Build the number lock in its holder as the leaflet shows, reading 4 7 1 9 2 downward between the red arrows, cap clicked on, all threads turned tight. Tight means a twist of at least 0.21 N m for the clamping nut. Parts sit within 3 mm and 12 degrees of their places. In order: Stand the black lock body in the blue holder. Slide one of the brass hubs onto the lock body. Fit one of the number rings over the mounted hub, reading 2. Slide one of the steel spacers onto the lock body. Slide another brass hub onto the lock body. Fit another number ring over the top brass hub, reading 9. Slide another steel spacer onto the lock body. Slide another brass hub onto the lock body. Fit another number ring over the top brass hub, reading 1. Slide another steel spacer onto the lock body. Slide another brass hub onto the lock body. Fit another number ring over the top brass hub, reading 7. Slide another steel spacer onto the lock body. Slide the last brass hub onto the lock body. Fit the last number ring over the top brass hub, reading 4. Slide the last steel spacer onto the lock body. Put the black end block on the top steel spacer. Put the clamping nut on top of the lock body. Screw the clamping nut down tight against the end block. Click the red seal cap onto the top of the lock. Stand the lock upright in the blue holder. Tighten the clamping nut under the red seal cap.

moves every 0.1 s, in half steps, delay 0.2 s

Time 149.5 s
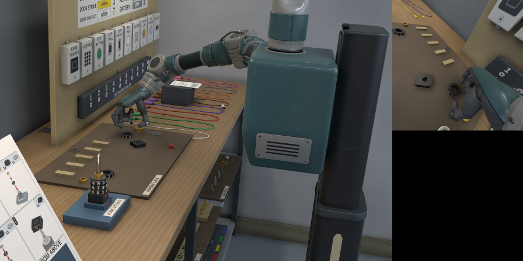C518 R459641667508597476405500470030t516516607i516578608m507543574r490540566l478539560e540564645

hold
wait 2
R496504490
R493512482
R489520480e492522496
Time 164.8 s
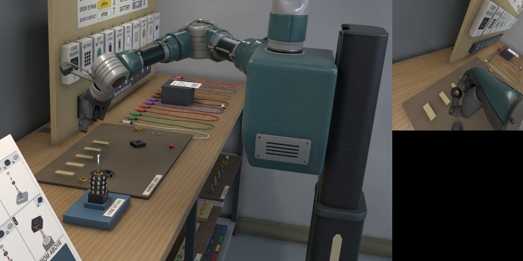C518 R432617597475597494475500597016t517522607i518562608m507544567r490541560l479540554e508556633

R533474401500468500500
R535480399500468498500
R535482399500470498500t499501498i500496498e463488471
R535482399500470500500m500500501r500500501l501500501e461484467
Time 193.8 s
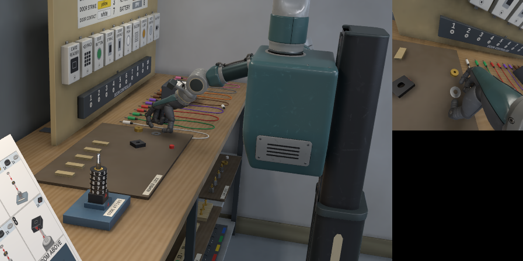C518 R479644675483597481425500566027t517517607i516575608m506544574r490540566l479539560e578566643

Re492496502
Rt499500500
R502504496
hold
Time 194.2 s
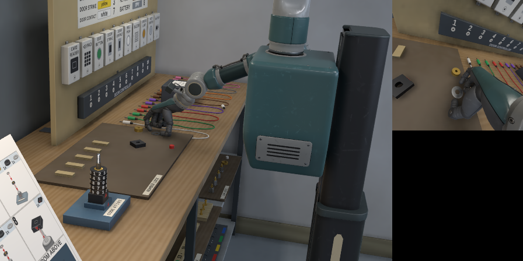C518 R478647676483597481425500567027t517518607i516575608m506544574r490540566l479539560e575564644

Rt499503500i500497500
Rt500505500i501495500
Ri501495500
Ri501495500
Ri501495500
Ri500495500
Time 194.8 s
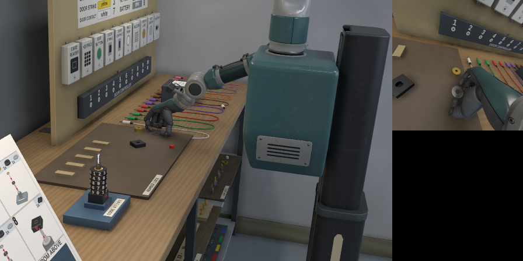C518 R478647675483597481425500567022t517520606i517571608m506544574r490540566l479539560e575564644

Rt499497501i500495500
Ri501495500
Ri501495500
Ri501495500
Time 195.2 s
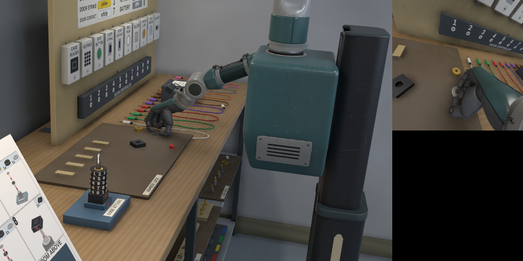C518 R478647675483597481425500567018t517522606i517565608m506544574r490540566l479539560e575564644

Ri500495500
Rt499500500i500499499
Rt499503500i500497498m500500498r500500498l500500498
Ri500496497m500500497r500500497l501500497
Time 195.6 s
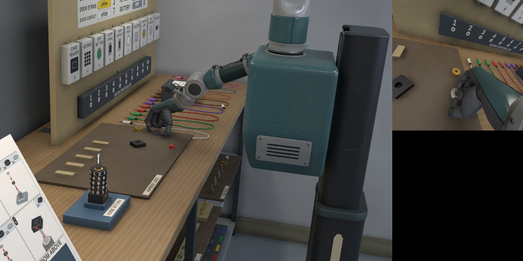C518 R478647676483597481425500567017t517520606i518560609m506544574r490540566l479539560e575564644

R502502496t500504500m500500497
R502490496i501494497m500500497r500500497l501501497
R500476494500498500500t499503499m500500497r500500497
R497454478500492502500t499502498i501495497m500500497l500500498
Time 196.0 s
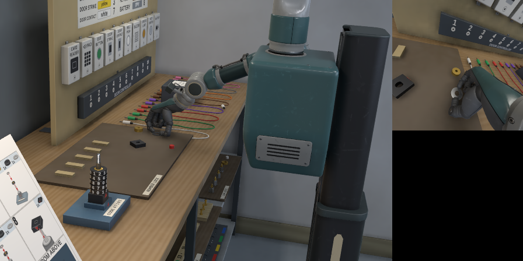C518 R478647675483597481425500567016t518521607i518562609m506544571r490540563l479539557e575564644

R493440456500484502500t499501498i501496498m500500497r499501498l500501498
R488438428502474500500
R485444407502466500500l500501500
R483450397500462500500m500500501
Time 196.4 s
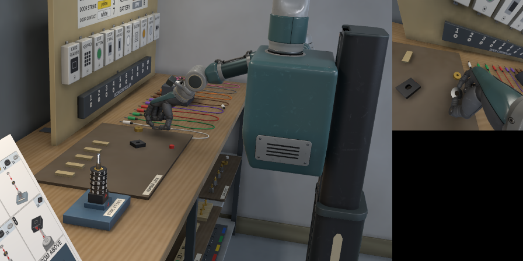C518 R477639672484596479422500562016t517521607i518562609m506544568r490540560l479540554e579564643

R483450397500462500500
R481452395500462500500e496506500
R481454393500460500500i501495498
R481456393500460500500t500502499m500500499
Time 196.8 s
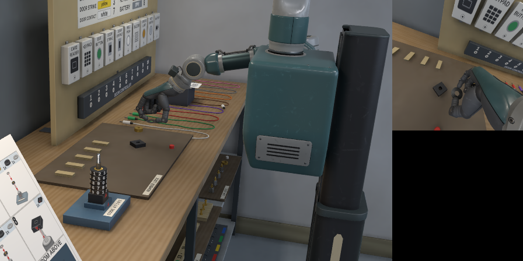C518 R474628652489597477409500541016t517521606i518562609m506544567r490541560l479541554e581564642

R481460391500460500500i501494497r500501499l500500499
R482464389500462500500t500503499m500501498r500501498
R482468389500462500500m500501498l500500498
R482474389500460500500
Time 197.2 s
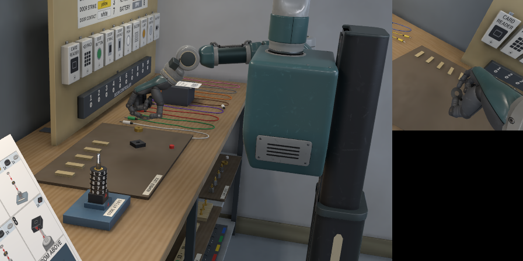C518 R469618628497597475401500510016t517521607i518561609m506544567r490542559l478541554e576563644

R482476387498460500500
R482480387500462500500t499502498i500495498l501500500
R482482387500462500500t499501498i500496498m500499501r500500501l501500501
R482484385500462500500m500499502l501500502
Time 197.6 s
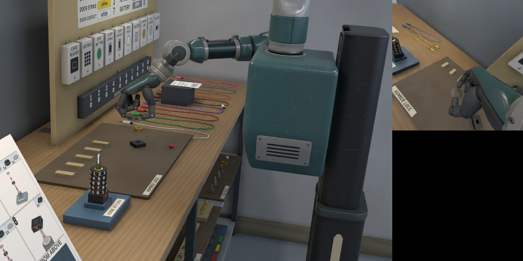C518 R466614608504597475401500485017t517522607i518562609m506545565r490542558l478541552e567561646

R482486385500462500500t499501499r500500502e414476499
R482486385500462500500m500500502e404474493
R482486387500462500500e402472487
R482486387500462500500e401478481
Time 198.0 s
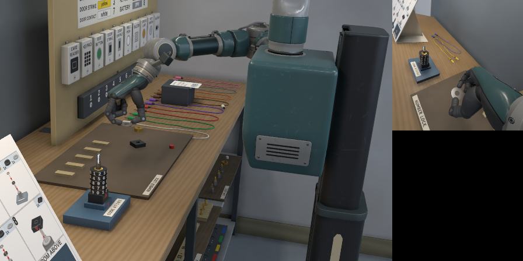C518 R462611585511597477409500459016t517521606i518562609m506544567r490542559l479541554e550558647

R482486387500462502500e399480473
R484488387500464500500e397484465
R483492391500464500500e399488457
R485500401500466500500e409494455
